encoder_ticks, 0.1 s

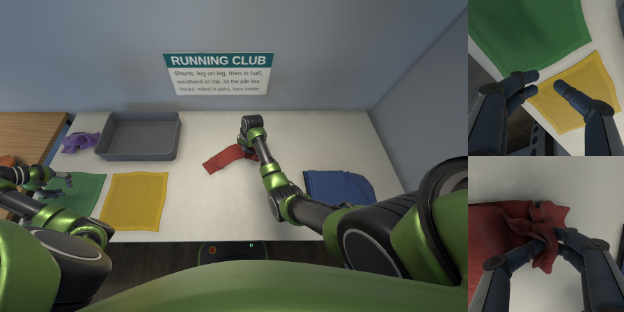R joints -10 18 78 12 -90 118, 559 -170 830, -13 -43 -89, -27 -85 45, 2, tips 0 -7 140, 12 12 145, -12 12 145. L joints 59 27 85 44 -115 95, 407 636 966, 0 0 -100, 72 -69 0, 20, tips 0 19 145, 12 -18 147, -12 -18 147. Torso joints 668. Base. Camera 99 -5 1656, 48 -6 -88, -11 -99 0
1936,2249,2940,2183,1028,3388,2,0,-7,140,12,12,145,-12,12,145,2724,2359,3018,2548,737,3129,20,0,19,145,12,-18,147,-12,-18,147,668,0,0,2048

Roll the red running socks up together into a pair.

1889,2288,2874,2087,1011,3429,0,0,14,128,12,-8,135,-12,-9,135,2724,2359,3018,2549,737,3129,20,0,19,145,12,-17,147,-12,-18,147,668,0,0,2048
